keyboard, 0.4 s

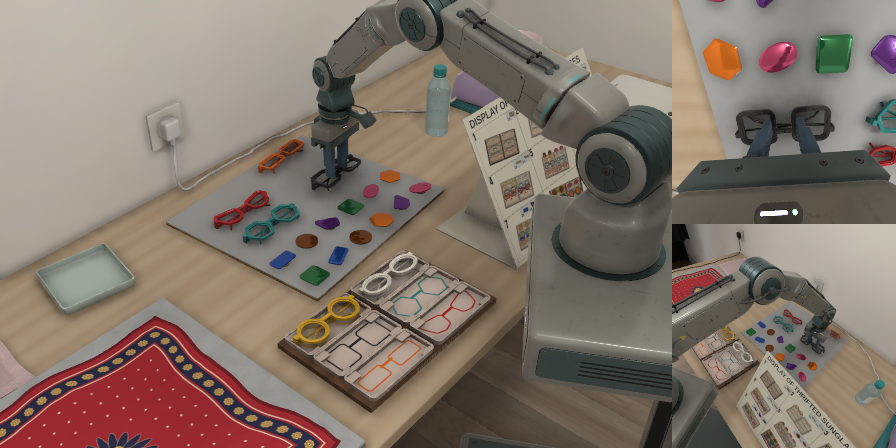R -18 894 1426, 0 100 -1, -58 0 -82, 34. Base. Camera 1719, -1 59 81, 100 2 0

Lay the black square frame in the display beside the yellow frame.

> d6 r29 s77 e1 x10
